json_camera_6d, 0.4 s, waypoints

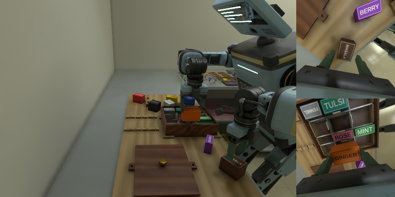R 204 51 839, -2 92 38, 100 1 3, 80. L 310 191 626, -2 92 38, 83 -20 52, 64. Base. Camera 511, 2 -92 -39
{"right": {"position": [0.204, 0.051, 0.839], "rotation": [-0.027, -0.381, 0.924, 0.999, 0.008, 0.032], "gripper": 0.080}, "left": {"position": [0.310, 0.191, 0.626], "rotation": [-0.560, -0.326, 0.762, 0.828, -0.203, 0.522], "gripper": 0.064}, "base": [0.000, 0.000, 0.000]}

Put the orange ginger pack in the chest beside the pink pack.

{"right": {"position": [0.204, 0.068, 0.847], "rotation": [-0.027, -0.381, 0.924, 0.999, 0.008, 0.032], "gripper": 0.078}, "left": {"position": [0.310, 0.191, 0.626], "rotation": [-0.560, -0.326, 0.762, 0.828, -0.203, 0.522], "gripper": 0.064}, "base": [0.000, 0.000, 0.000]}
